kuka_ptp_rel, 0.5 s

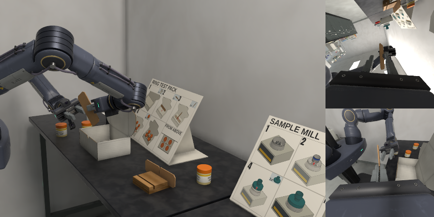R joints 44 49 36 84 13 86 -121, 437 -194 250, -32 88 -34, 94 34 0, 2. L joints 35 78 41 105 54 38 0, 428 -73 196, 4 -100 6, 92 6 38, 35. Torso joints 572. Base. Camera -20 -1374 587, 52 81 -26, 84 -54 2

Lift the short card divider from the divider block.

R: PTP_REL {A1 0.01, A2 0.10, A3 -0.04, A4 -0.02, A5 -0.05, A6 -0.04, A7 -0.06}
R: GRIP(0.0)
L: PTP_REL {A1 5.40, A2 20.40, A3 6.26, A4 -0.21, A5 8.39, A6 -3.06, A7 -10.65}
SET_torso({t1 0.8})
